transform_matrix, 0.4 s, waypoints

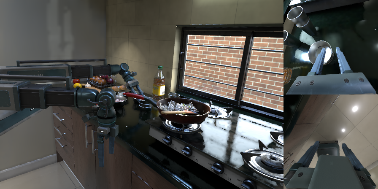R 587 -98 877, 0 0 -100, -17 -99 0, 80. L 662 478 940, 59 -34 -74, -62 -77 -14, 36. Camera 765 -764 1331, -8 96 -28, 99 9 5
right matrix: 0.985 -0.171 0.001 0.587 -0.171 -0.985 -0.003 -0.098 0.001 0.003 -1.000 0.877; gripper: 0.080
left matrix: 0.520 -0.622 0.586 0.662 -0.539 -0.771 -0.339 0.478 0.662 -0.139 -0.736 0.940; gripper: 0.036

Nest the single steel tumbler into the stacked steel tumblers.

right matrix: 0.986 -0.167 0.001 0.587 -0.167 -0.986 -0.003 -0.098 0.002 0.003 -1.000 0.876
left matrix: 0.454 -0.607 0.653 0.661 -0.475 -0.784 -0.399 0.488 0.754 -0.129 -0.644 0.960
